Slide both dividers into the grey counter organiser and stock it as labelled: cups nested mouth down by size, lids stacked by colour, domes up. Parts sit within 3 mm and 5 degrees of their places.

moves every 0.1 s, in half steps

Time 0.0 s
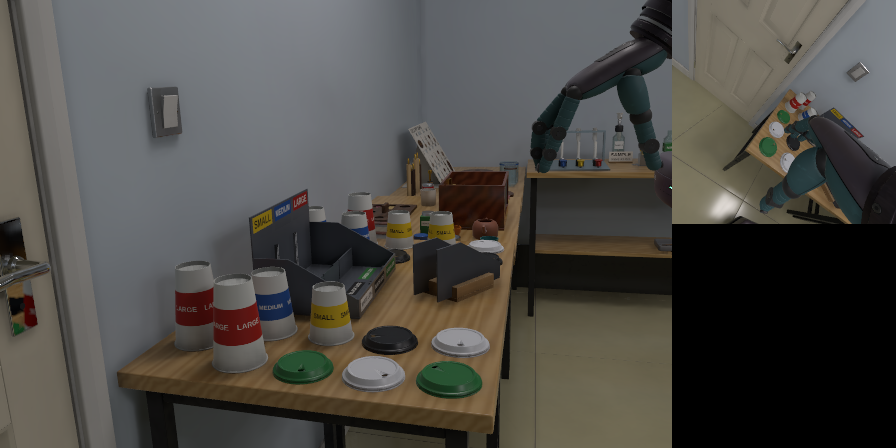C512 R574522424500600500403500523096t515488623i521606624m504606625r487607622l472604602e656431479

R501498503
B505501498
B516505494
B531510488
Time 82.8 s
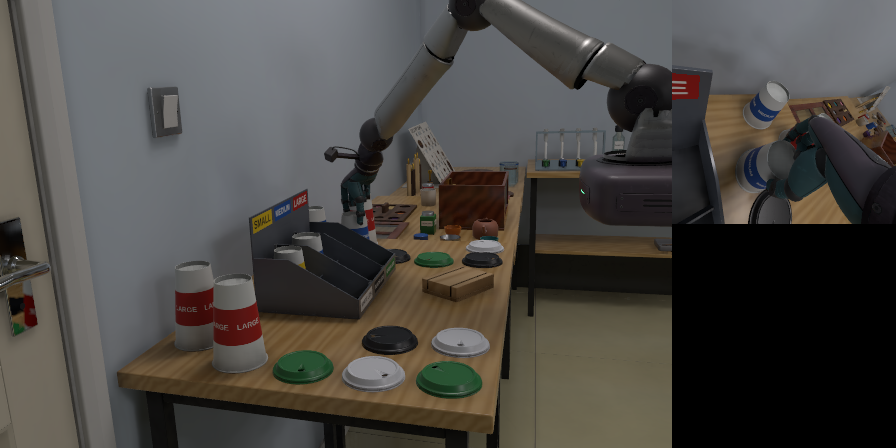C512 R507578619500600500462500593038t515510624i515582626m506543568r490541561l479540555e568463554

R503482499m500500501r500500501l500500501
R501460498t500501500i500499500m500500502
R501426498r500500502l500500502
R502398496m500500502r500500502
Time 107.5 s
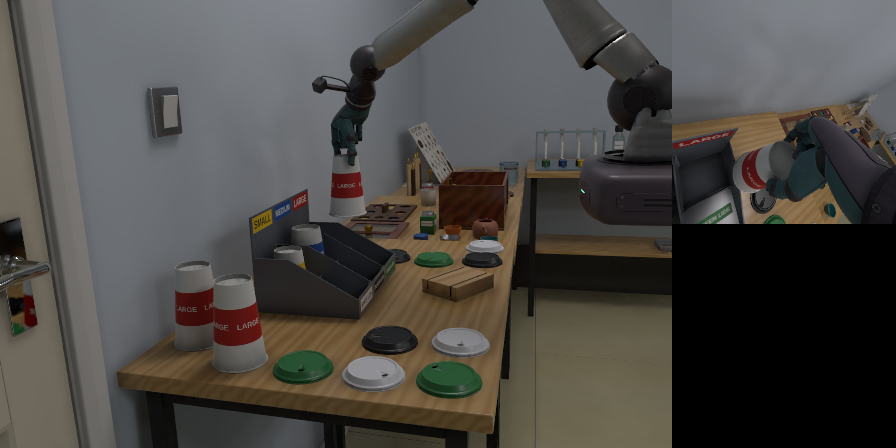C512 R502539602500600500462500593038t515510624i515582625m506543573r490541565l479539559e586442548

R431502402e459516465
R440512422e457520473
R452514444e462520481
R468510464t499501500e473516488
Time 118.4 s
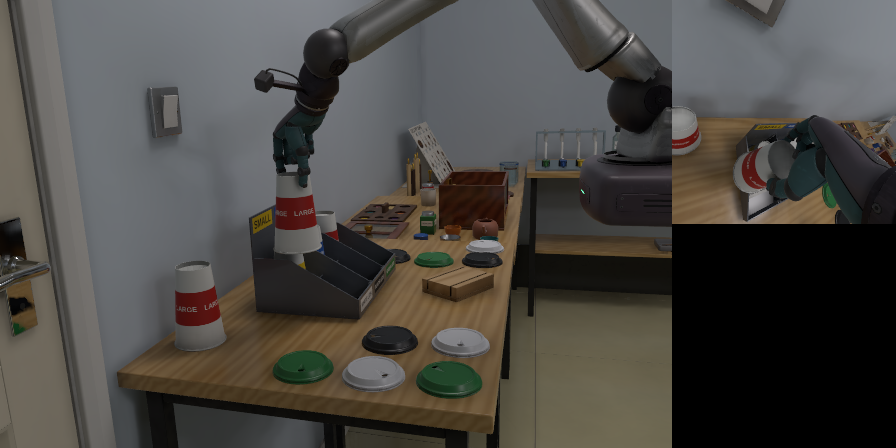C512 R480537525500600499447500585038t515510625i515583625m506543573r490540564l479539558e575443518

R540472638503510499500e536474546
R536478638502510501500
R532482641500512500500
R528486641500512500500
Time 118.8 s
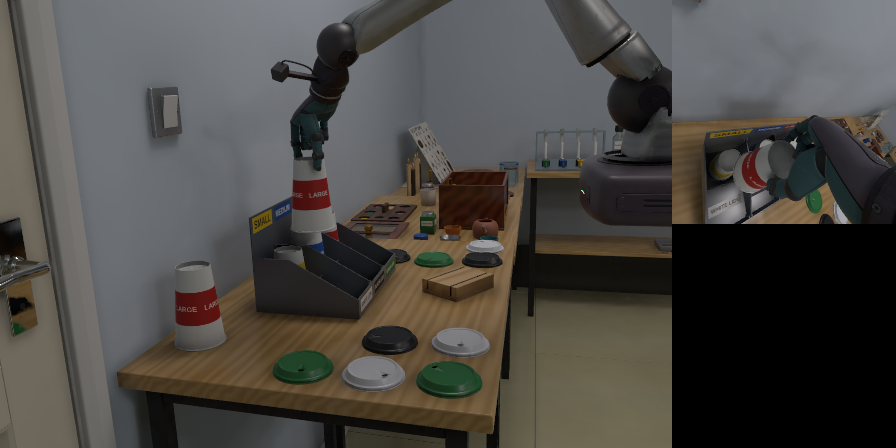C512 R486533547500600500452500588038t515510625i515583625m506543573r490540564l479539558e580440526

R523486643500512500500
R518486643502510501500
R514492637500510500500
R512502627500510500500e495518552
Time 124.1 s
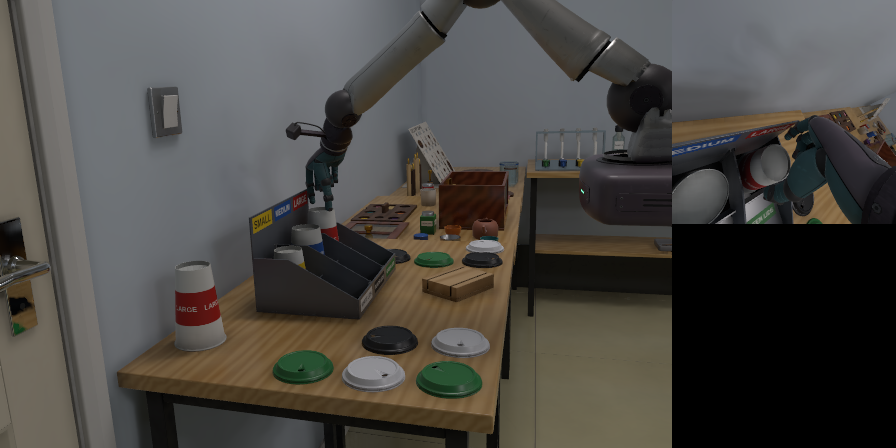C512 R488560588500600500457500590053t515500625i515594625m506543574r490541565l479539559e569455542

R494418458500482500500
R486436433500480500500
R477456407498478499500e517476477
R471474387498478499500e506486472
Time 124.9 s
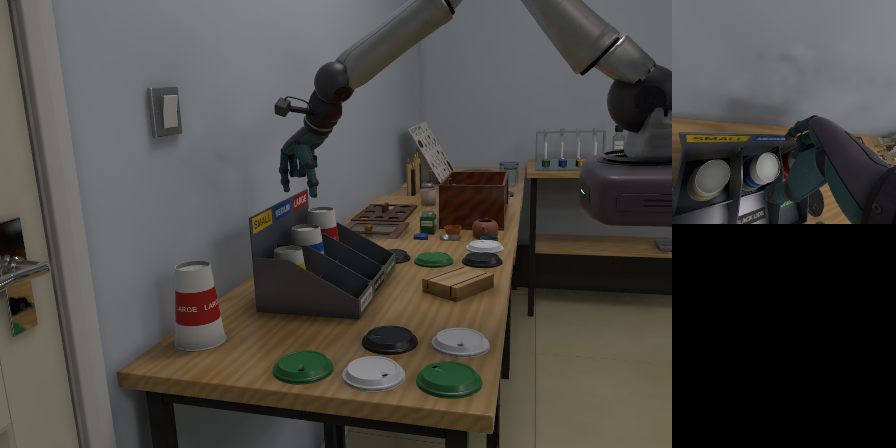C512 R478549556500600500436500577053t515500625i515594625m506543574r490541566l479539560e573447533

R443500375500474500500
R440498378499474502500e466528472
R435498380499474502500
R431498383499474502500
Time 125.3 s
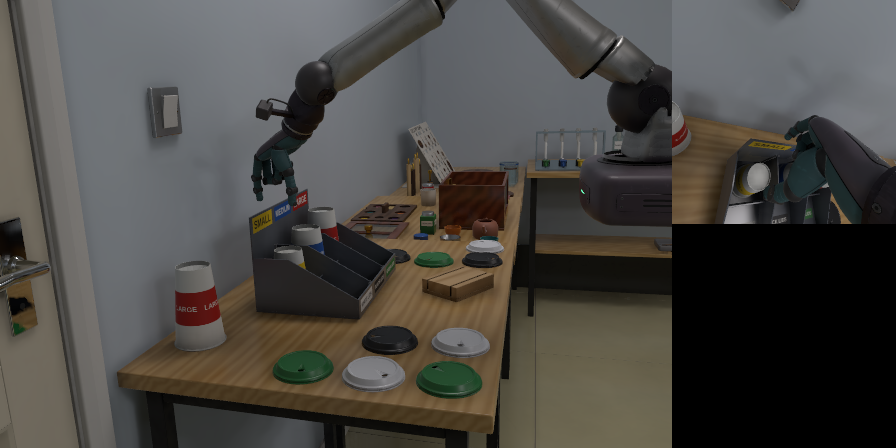C512 R467549536500600500425500567053t515500625i515594625m506543574r490541566l479539560e568451528

R429500388500476500500
R428510394500476500500
R427526403500476500500
R427542407499476502500
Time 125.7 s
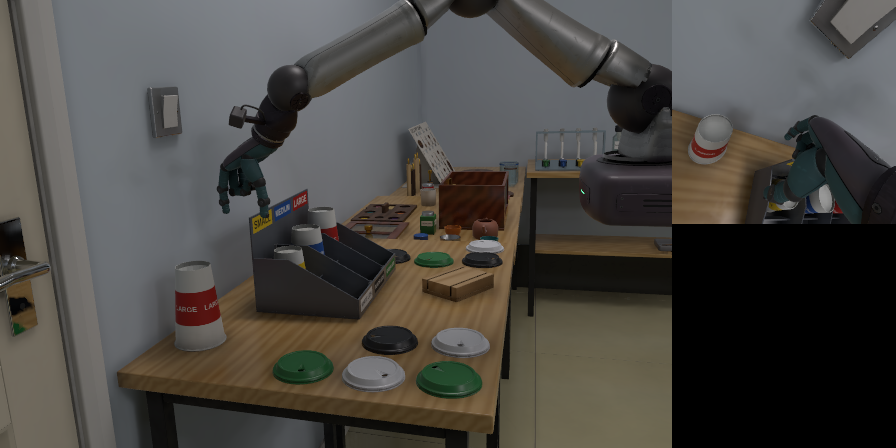C512 R455551519500600500417500556053t515500625i515594625m506543574r490541566l479539560e560460522

R424552410499476502500
R422554414499476502500
R425552421499478502500
R438544436499480502500
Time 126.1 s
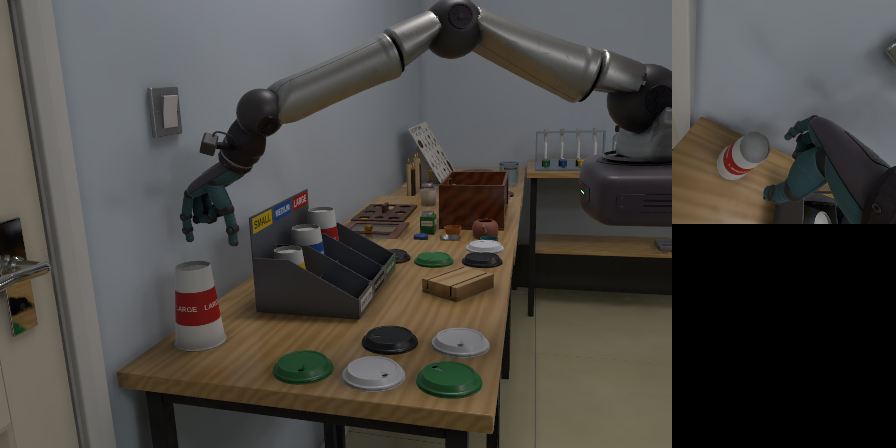C512 R442560505500600500410500544053t515500625i515594625m506543574r490541566l479539560e551477516

R455532454499486502500
R471520472499490502500
R481510483
R491506492
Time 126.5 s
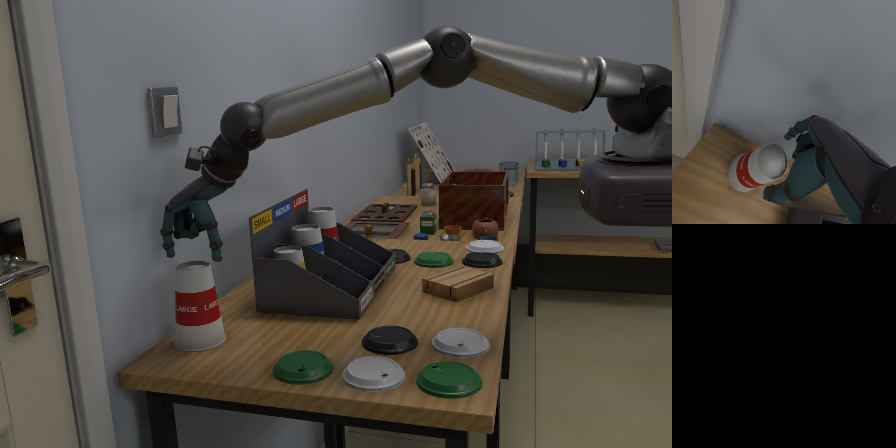C512 R436564499500600500408500539053t515500625i515594625m506543574r490541566l479539560e547489512

hold
hold
hold
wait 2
R504512500500498500500t500510500i500490500
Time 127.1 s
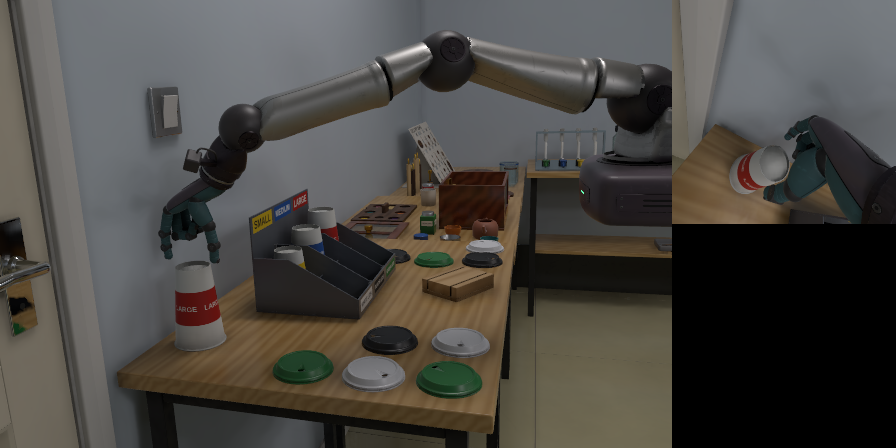C512 R436564499500600500408500539053t515501625i515593625m506543574r490541566l479539560e547490512

R504528500t500503500i500496500r500500499
R506538501t500502500i500497500r500499500
R504534500t500503500i500496500
R504524502t500503500
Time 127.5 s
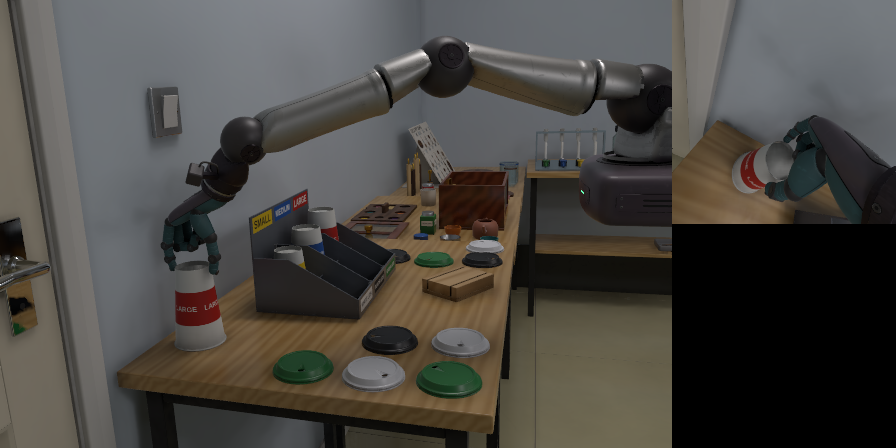C512 R436570499500600500408500538043t515506625i515586626m506543574r490540566l479539560e546492512

R504516502t500503500
Rt500503500
R504502502500500500500t500500499i500498500
Rt500504500i500494500m500500498r500501498l500500498
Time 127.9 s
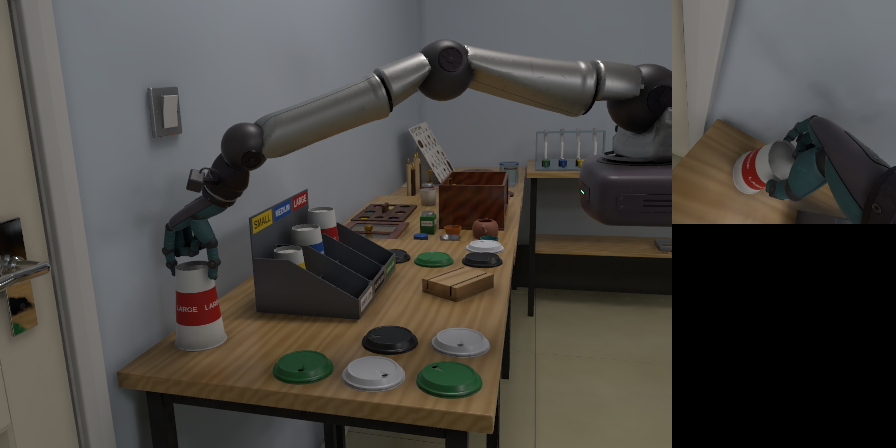C512 R436571499500600500408500538040t515508624i515583625m506543574r490540566l479539559e546494511

Rm500500497r500500497l501500497
Rt500506500i500494500m500500497r500500497
Rt501507500m500500497r500500497l501501497
R504488500500502500500m500500497r500500497
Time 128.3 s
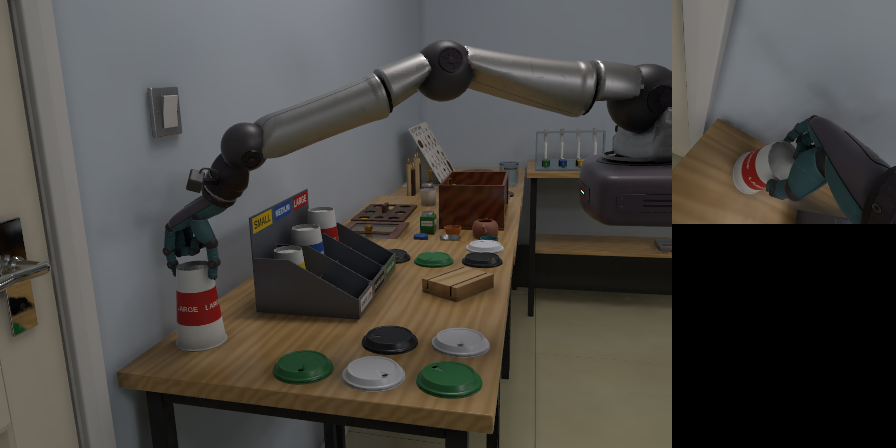C512 R436571499500600500408500538038t515509624i515581626m506543570r490540562l479540556e546494511

R506470501500504500500t500504500m500500497
R517442505500510500500t500503500i501496500m500501498r500501499e509458508
R537416516500514500500t500502500i501497500m500501500
R554396526500518500500t500501500i500498500m500500502r500501501l500500501
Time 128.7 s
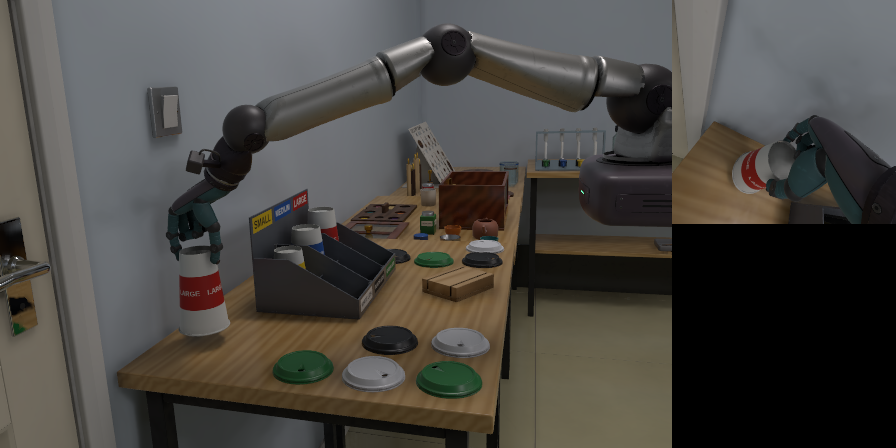C512 R439563500500600500410500543038t515509625i515581626m506544568r490541561l479540555e547488512

R566384533500520500500l500500502
R572380536500522500500t500501500i500499500m500500502r500500502
R574378536500524500500m500500502
R574378541501524498500t500501500l500499501
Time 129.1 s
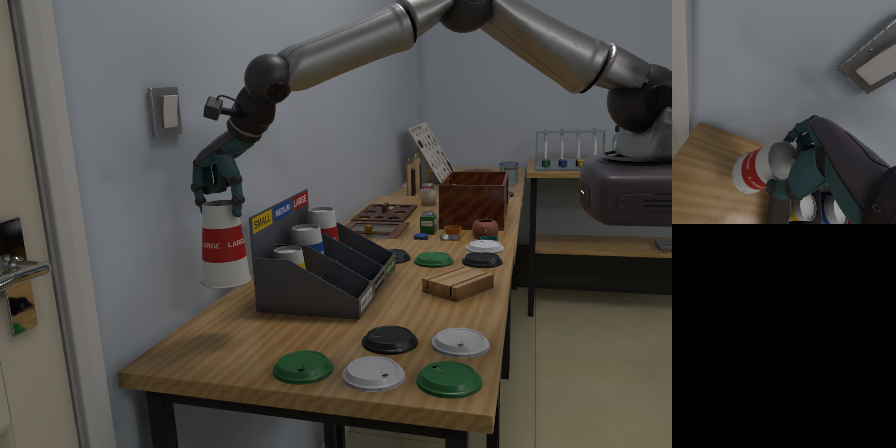C512 R450543505499600500416500554039t515509625i515581626m506544571r491541563l479540557e556467515

R572378545501524498500r499500501
R570384546501522498500m500500501e561420520
R565392546500520500500t500502500i500498500
R569414552500520500500
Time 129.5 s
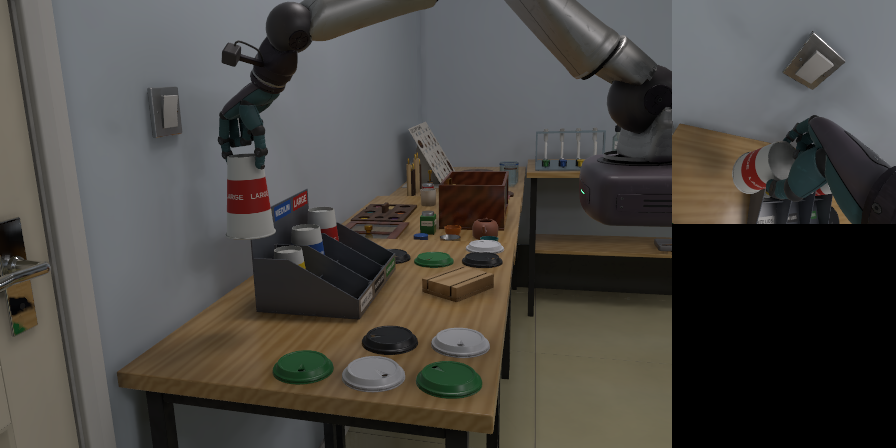C512 R461525512500600500423500564039t515509625i515581626m506544572r490541564l479539557e566452518

R576444561500520500500m500500499
R584474578501520498500
R590498594501520498500
R588510608501522498500t500501500
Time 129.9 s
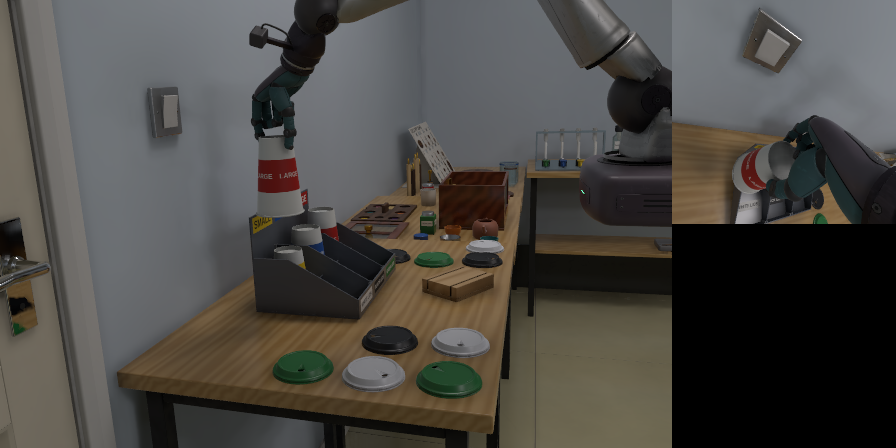C512 R474521525500600500431500572039t515509624i515581626m506544571r490541564l479539557e577442522

R584516617500522500500m500500501
R573518623498522499500i500499500e541474535
R563520630498522499500e532484538
R553520634500524500500l500500501e520492539
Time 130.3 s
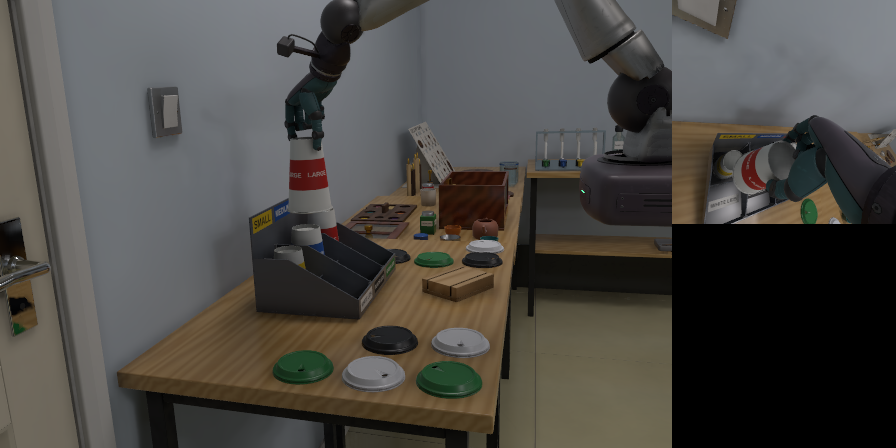C512 R485524545500600500441500580039t515509624i515581626m506544572r490541564l479539557e585436527

R542520638501524498500
R531518640501524498500t500502500
R521518642500522500500
R512520636500522500500
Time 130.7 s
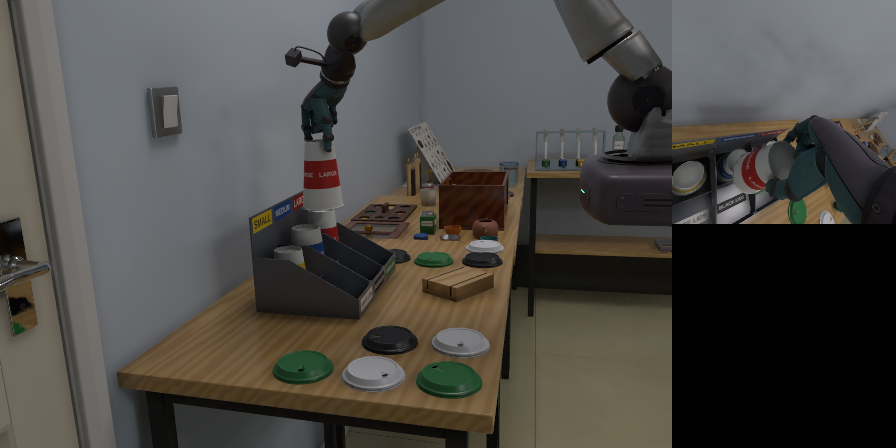C512 R490528567501600500452501588039t515509624i515581626m506544572r490541564l478539558e586437533

R507520630502520501500
R503520608502518501500t500501500
R499516582502514501500
R498512554
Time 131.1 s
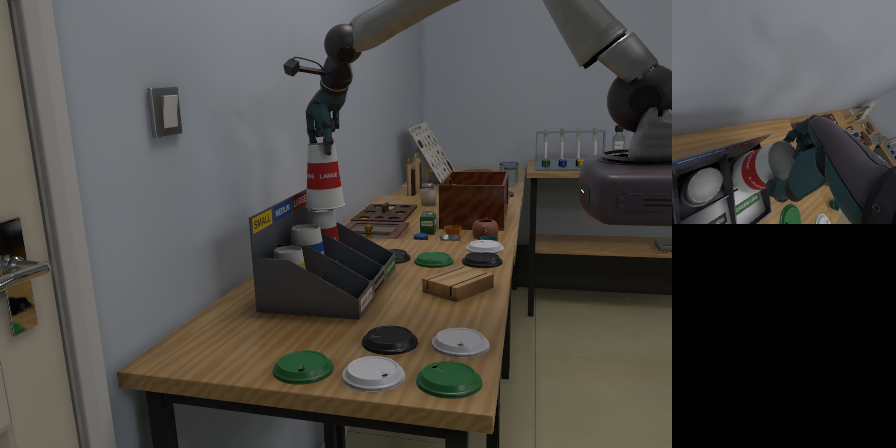C512 R490531584500600500460500592039t515509624i515581626m506544572r490541564l478539558e582441539

R500506535500506500500
R500504520
hold
Rt500502500
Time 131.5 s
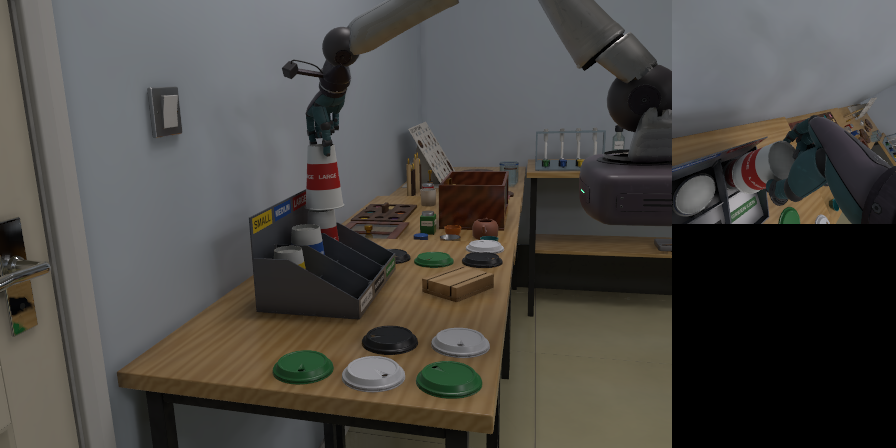C512 R490532588501600500462500593039t515509624i515581626m506544572r490541564l478539558e581443540

hold
hold
Rt500501500
hold
hold
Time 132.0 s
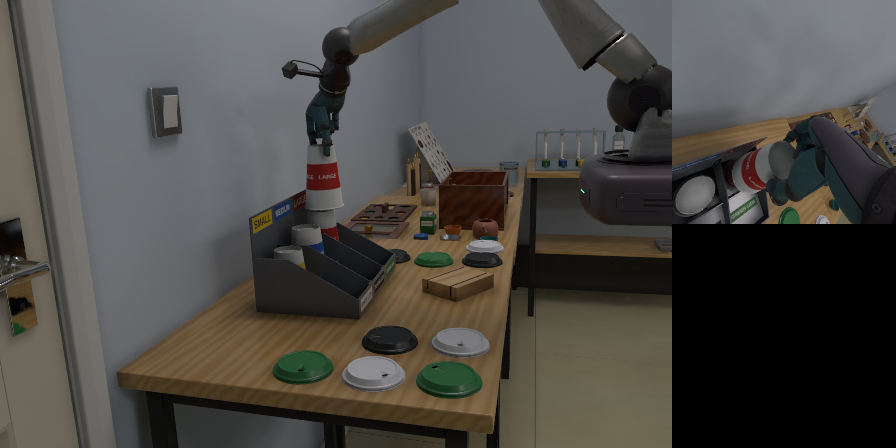C512 R490532588501600500462500593039t515509624i515581626m506544572r490541564l478539558e581443540

R497510503
R489526504502498501500
R489552504
R493572501e470530509
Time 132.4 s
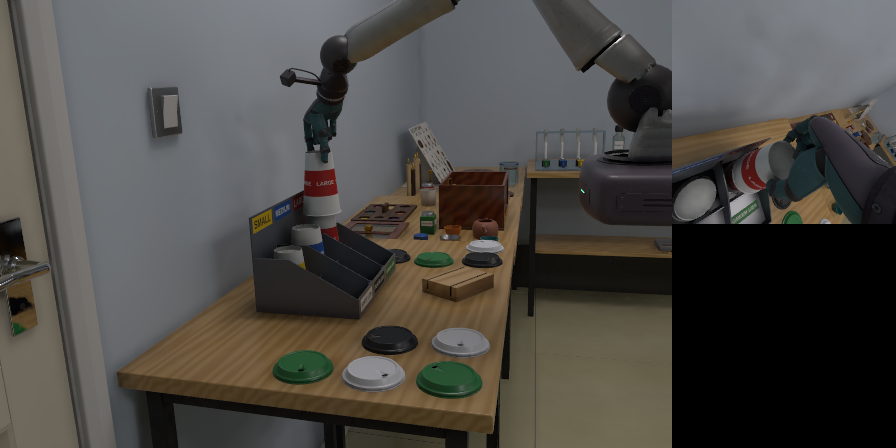C512 R488537588501600501461499592039t515509624i515581626m506544572r490541564l478539558e579445541

R500590500e466534509
R502598501e462540507
R504602502e459542504
R504598500e458544501
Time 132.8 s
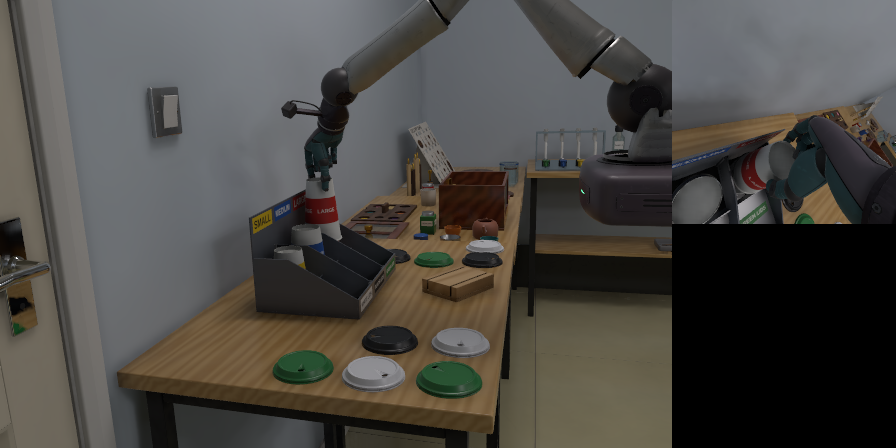C512 R488553589501600501461500592039t515509624i515581626m506544572r490541564l478539558e573451542

R503582499
R503564499
R503544499
R503532499
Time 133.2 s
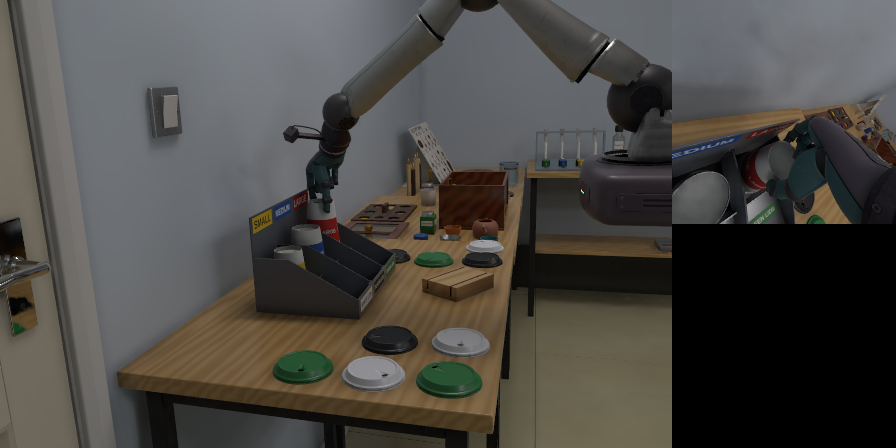C512 R488563588501600501461499592039t515509624i515581626m506544572r490541564l478539558e568456542

R502520501
R502514501t500502500
Rt500504500i500497500l501500499
Rt500505500i500496500m500500498r500500499l501501498
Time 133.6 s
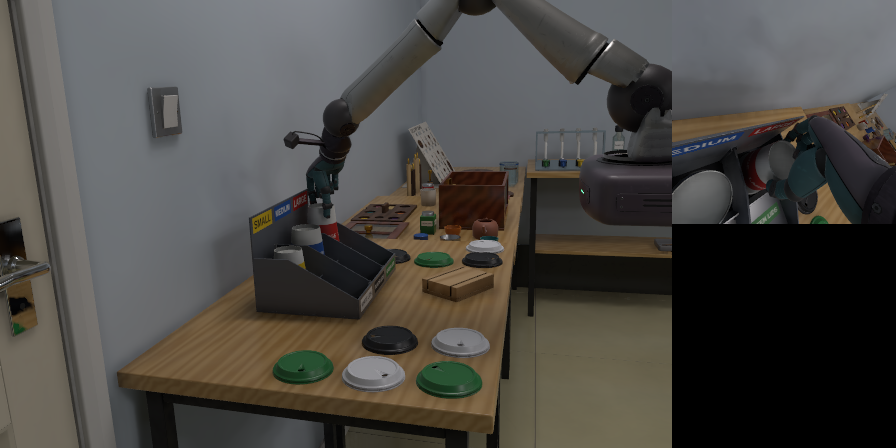C512 R488566588500600501461499592039t515509624i515582626m506544572r490541564l479539558e566458542

Rt500506500i500494499m500500497r500500497
Rt501505500m500500497l500501498
Rt501504500i501496500
Rt501503500i501497500
Rt500502500i500498500
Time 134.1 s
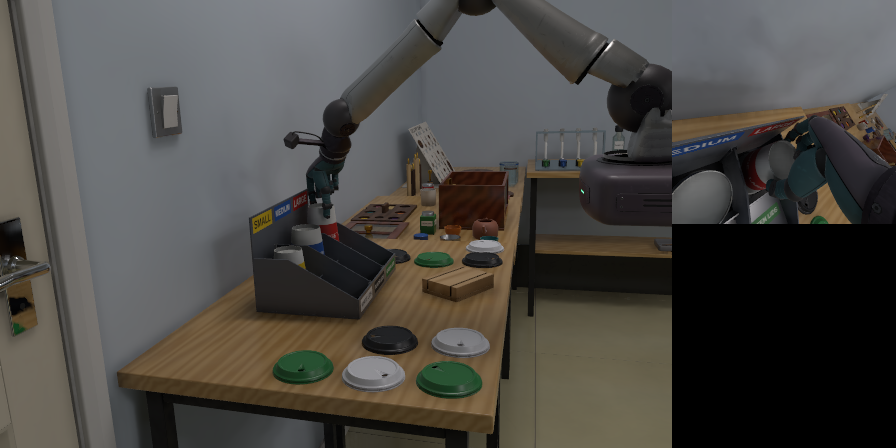C512 R488566588500600501461499592039t515509624i515582625m506544569r490541562l479540556e566458542

Rm500500501r500500501l501499501
Rm500500502
Rt500502500i500498500r500500502
Rt500501500i500499500r500500501
Rt501500500i501500500m500500499r500500499l500501499
Rt500498500i500502500
Rt500496500i500504500
Rt500489500i500512500m500500501r500500501l500500501
Rt500489500i500514500m500500503r500500502l500499502
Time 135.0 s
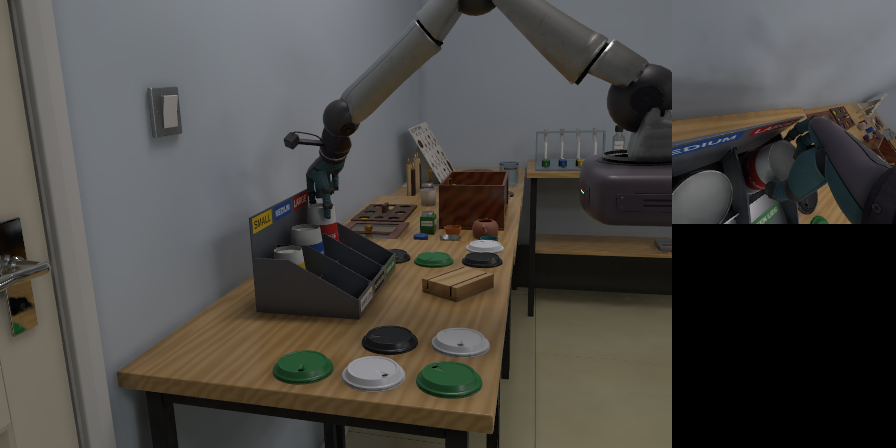C512 R488566588500600501461499592047t515504625i515588626m506544570r490541562l478540556e566458542

Rm500500503l501499503
Rm500500503r500500502
Rt500499500r500500502
Rr500500502l500500501
Rm500500501l500500501
hold
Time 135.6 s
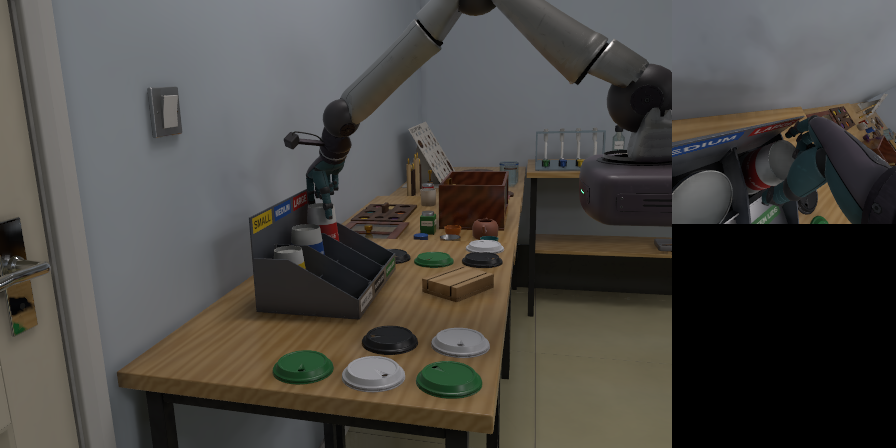C512 R488566588500600501461499592060t515495624i515598625m506543574r490541566l479539559e566458542

R503488499500498500500
R503470499500492500500
R507448494500484500500
R511430485499476502500
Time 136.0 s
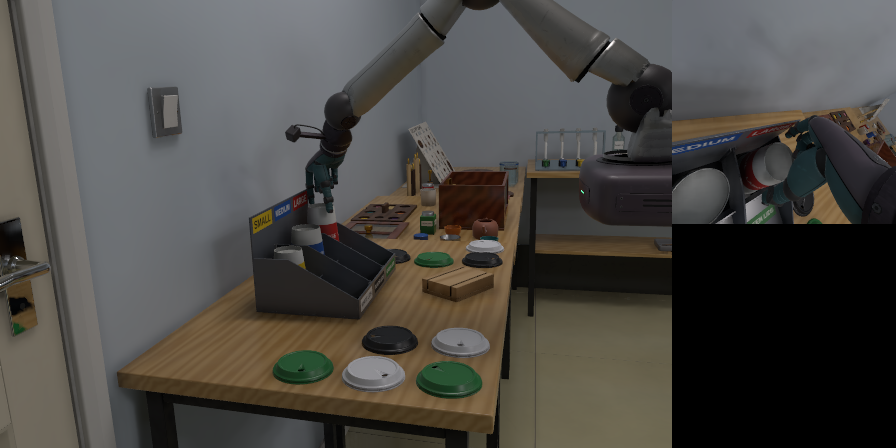C512 R488561588500600501457499590060t515495624i515598625m506543574r490541566l479539559e568455542

R521428468499472502500
R533442449500470500500
R544470425500466500500
R554498406500462500500e543452471
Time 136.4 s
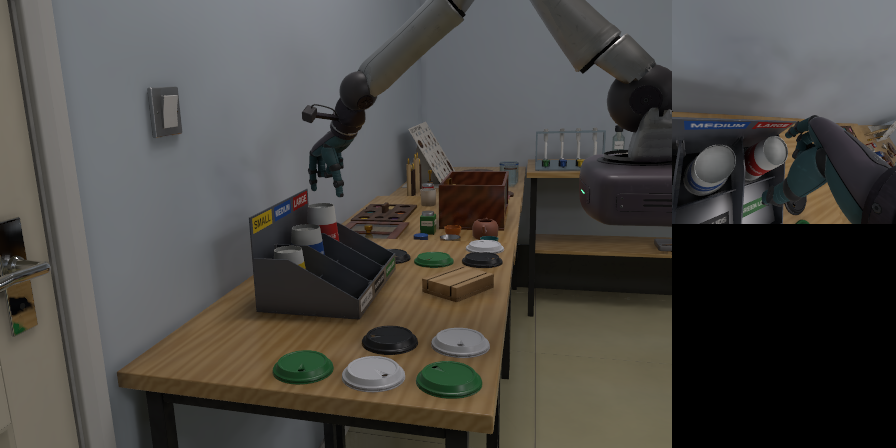C512 R493553579500600501441499581060t515495624i515598625m506543574r490541566l479539559e577446540

R562520394498458499500e535460461
R567534387498456499500e527466448
R563538395498458499500e514476438
R552534411500466500500e505484439
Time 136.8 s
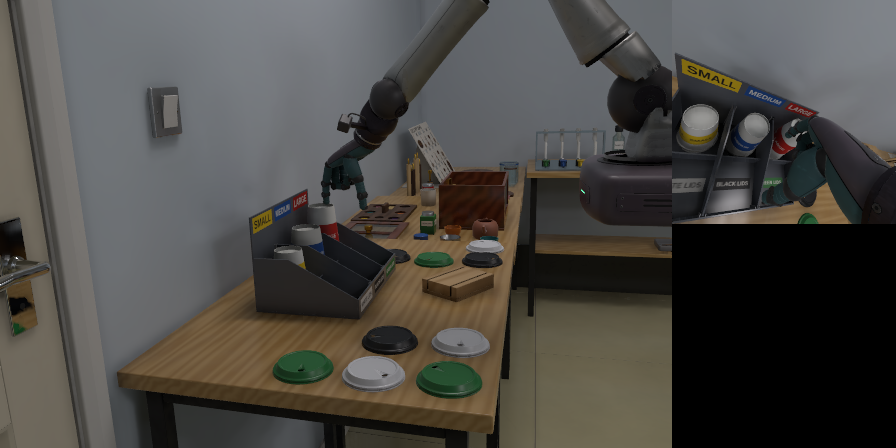C512 R503558561500600501424499565060t515495624i515598625m506543574r490541566l479539559e582440531

R540528433500472500500e497492437
R535524445498478499500e493498440
R534526447498478499500e497498466
R541532437498476499500e509496519
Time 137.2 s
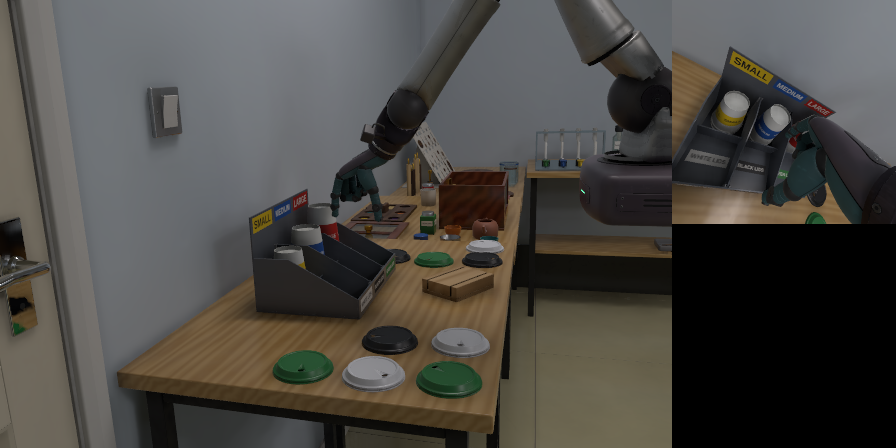C512 R508562552500600501416500554060t515495624i515598625m506543574r490541566l479539559e581438522

R547536427498470499500
R552540416500466500500
R556542402499460502500
R559546390499456502500
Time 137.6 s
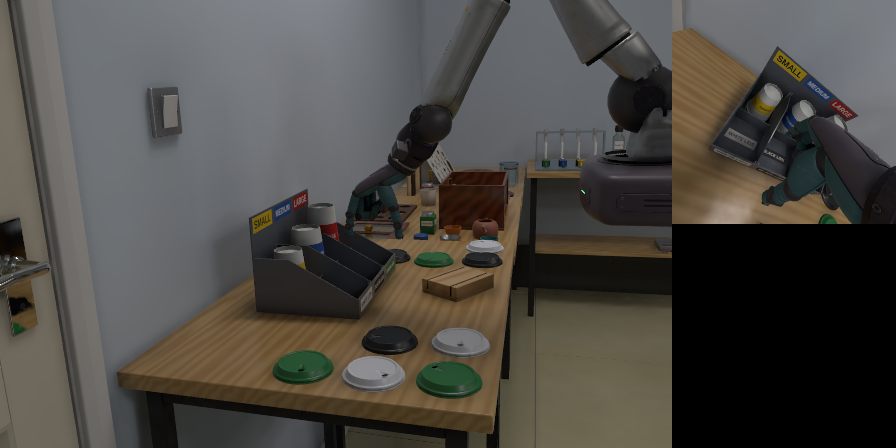C512 R517569538500600501407500537060t515495624i515598625m506543574r490541566l479539559e583439532

R563548386497454501500
R564550384497452501500e476540566
R566552385497454501500e465554570
R566552385497454501500e457562560
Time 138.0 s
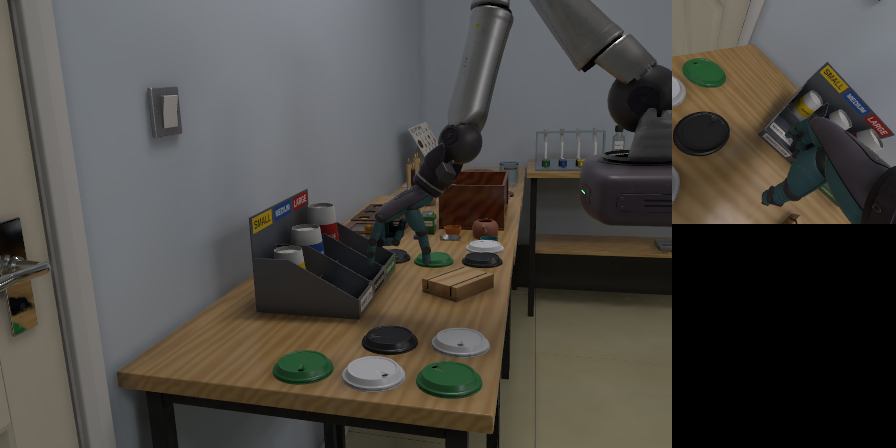C512 R527578519500600500401500511060t515495624i515598625m506543574r490541566l479539559e580444543

R568550385499454502500e447566540
R568550385500454500500e442576533
R568552384500454500500
R566552389498456499500
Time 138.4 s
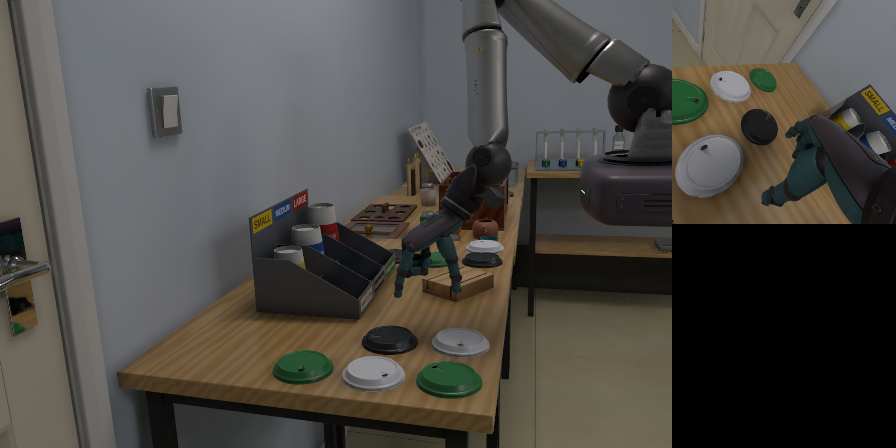C512 R537586500500600500401500486060t515495624i515598625m506543574r490541566l479539559e571456549

R561548396497458501500
R553540410497464501500
R540530433500472500500
R529520454500480500500
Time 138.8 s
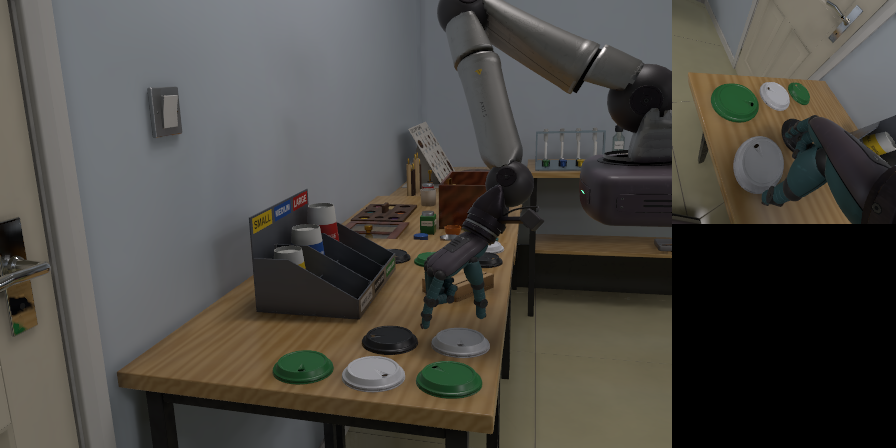C512 R545593485500600500406500466060t515495624i515598625m506543574r490541566l479539559e562467546

R518512473500488500500
R513506486
Re494504493
R505500498498498499500
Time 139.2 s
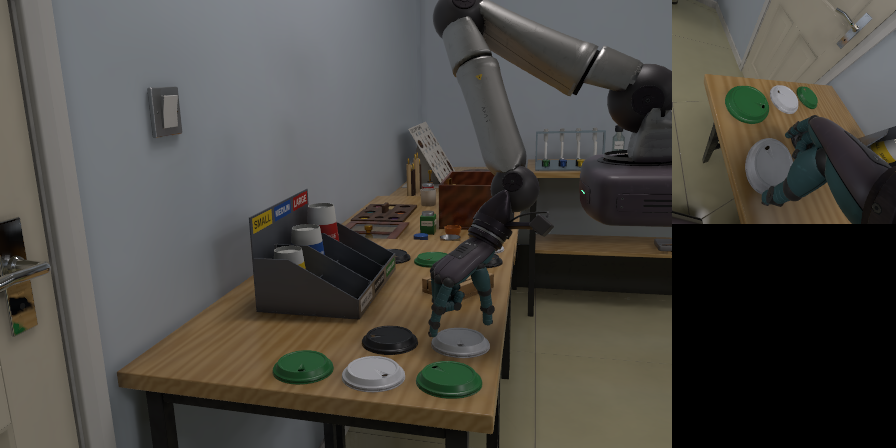C512 R546594482500600500407500463060t515495624i515598625m506543574r490541566l479539559e559470544

R502500501
hold
hold
hold
R501512503502500501500
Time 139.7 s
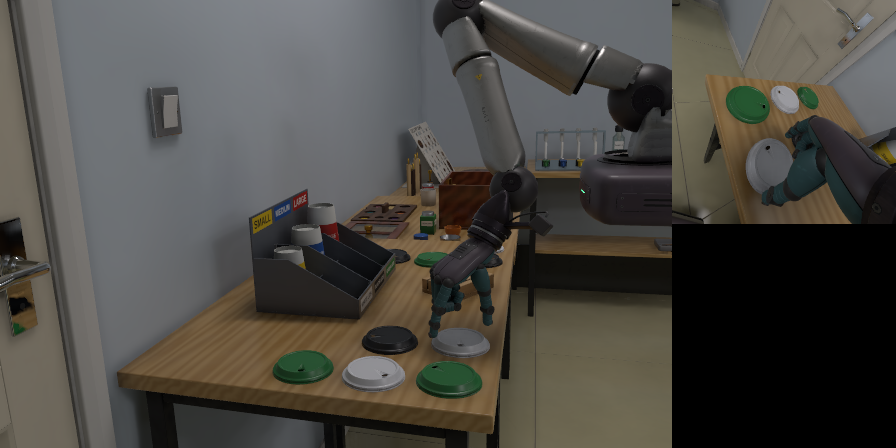C512 R546594482500600499407500462060t515495624i515598625m506543574r490541566l479539559e559470544

R500526504
R500530504
R503524503e488538517
R501514503e494526515
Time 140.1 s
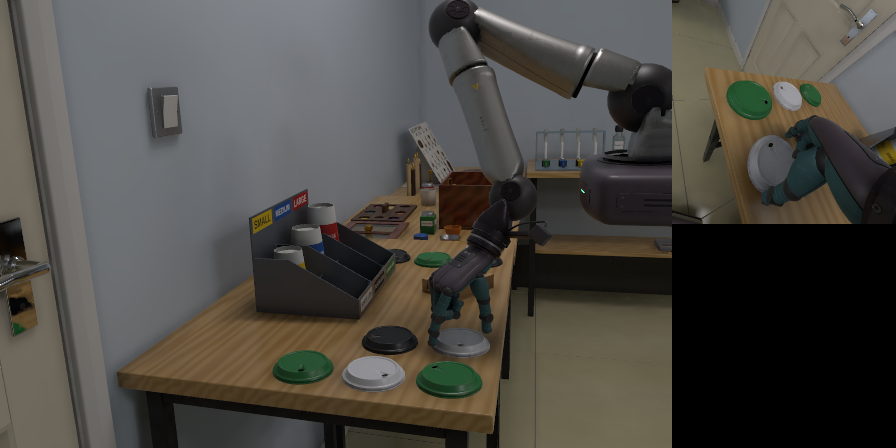C512 R546598483500600500407500462060t515495624i515598625m506543574r490541566l479539559e557474545

Re497516512
hold
hold
hold
Rt500511500i500489500
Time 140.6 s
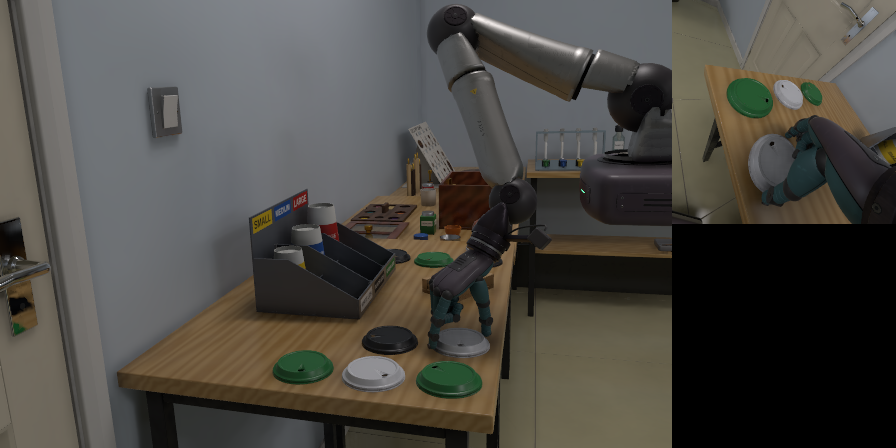C512 R546599483500600500407500462060t515495624i515598625m506543574r490541566l479539559e557477546

Rt500504501i500496501m500500499
Rt500503500i500497500m501500500
Rt500501500i500498500
Rt500506500i500494500m500500498r500500498l500500498
Rm499500497r500500497
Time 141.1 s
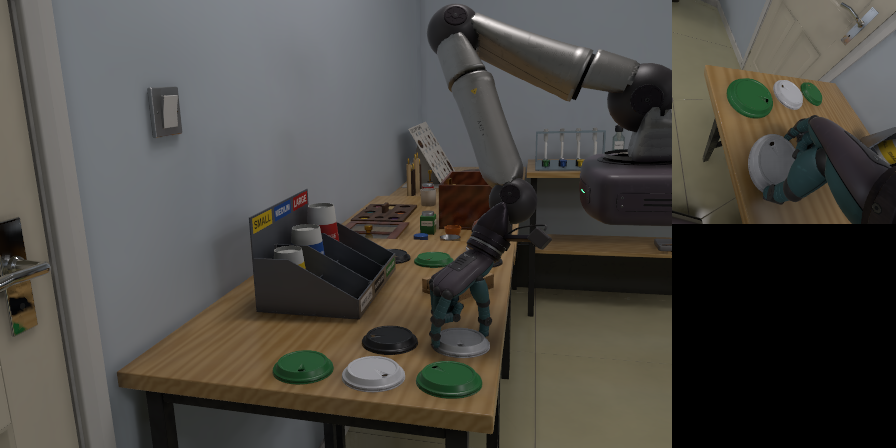C512 R546599483500600500407500462052t515501625i515592626m507544573r490541565l478539558e557476546

R502490501m499500497l501500497
R501474503i500495500m500500497r500500497
R493454510t500505500i501494500m500500497r500500497l501501498
R481440522500498500500m500500497l500501498e547436527
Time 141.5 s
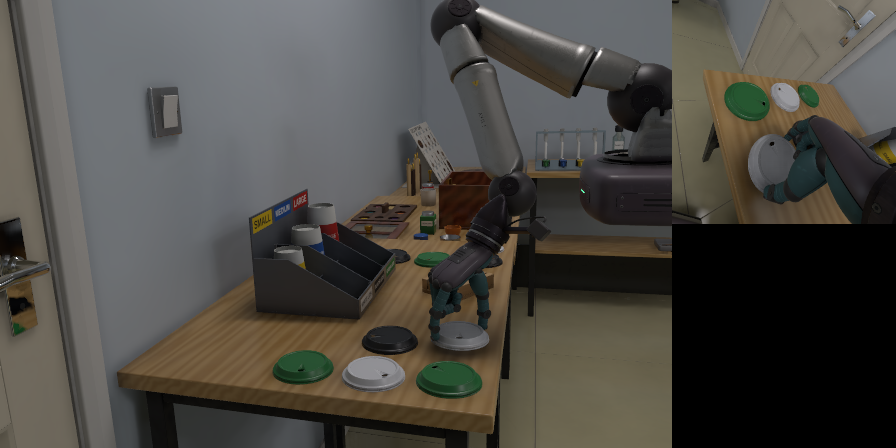C512 R545595484500600500407500462051t515501624i515591625m506544569r490541561l479540556e559473547

R462440542t500506500m500500497r500501498e561444560
R442446562500496500500e573464588
R424454578e577480599
R414458587e576486592
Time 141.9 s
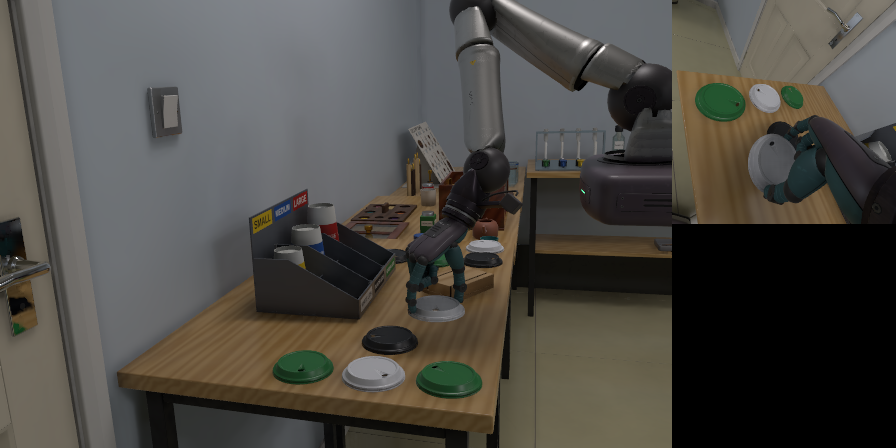C512 R536587493500600500408500461051t515501624i516591625m506544567r490541560l479540555e569465558

R410460592499498502500e570486574
R410460592499496502500e559476545
R410460592e543462512
R410460592
